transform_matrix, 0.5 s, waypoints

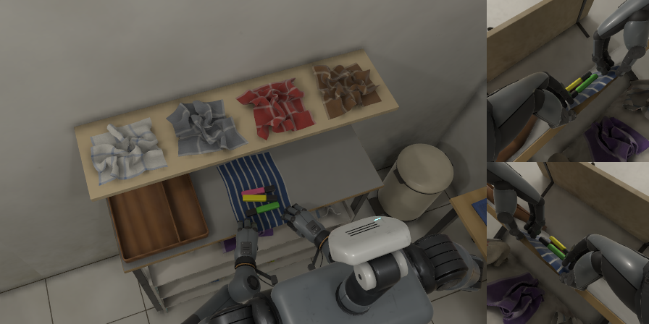R 427 -89 9, 59 22 -77, 73 27 63, 13, tips 17 32 123, 25 61 125, 6 63 124, -14 61 121. L 433 43 9, 59 -22 -78, -73 28 -63, 13, tips 17 -32 123, 25 -61 124, 6 -63 125, -14 -61 121. Base. Camera -73 291 1501, 44 -19 -88, -34 -94 3
right matrix: -0.347 0.727 0.592 0.427 0.938 0.267 0.222 -0.089 0.003 0.633 -0.775 0.009; gripper: 0.013; thumb: 0.017 0.032 0.123; index: 0.025 0.061 0.125; middle: 0.006 0.063 0.124; ring: -0.014 0.061 0.121
left matrix: -0.351 -0.728 0.589 0.433 -0.937 0.276 -0.216 0.043 -0.006 -0.627 -0.779 0.009; gripper: 0.013; thumb: 0.017 -0.032 0.123; index: 0.025 -0.061 0.124; middle: 0.006 -0.063 0.125; ring: -0.014 -0.061 0.121
base: 0.000 0.000 0.000

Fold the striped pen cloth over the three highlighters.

right matrix: -0.347 0.727 0.592 0.430 0.938 0.266 0.222 -0.088 0.004 0.633 -0.774 0.011; gripper: 0.005; thumb: 0.017 0.036 0.124; index: 0.025 0.056 0.124; middle: 0.006 0.057 0.125; ring: -0.014 0.055 0.121
left matrix: -0.350 -0.728 0.589 0.436 -0.937 0.276 -0.216 0.041 -0.005 -0.627 -0.779 0.011; gripper: 0.002; thumb: 0.017 -0.038 0.124; index: 0.025 -0.056 0.124; middle: 0.006 -0.057 0.124; ring: -0.013 -0.054 0.121
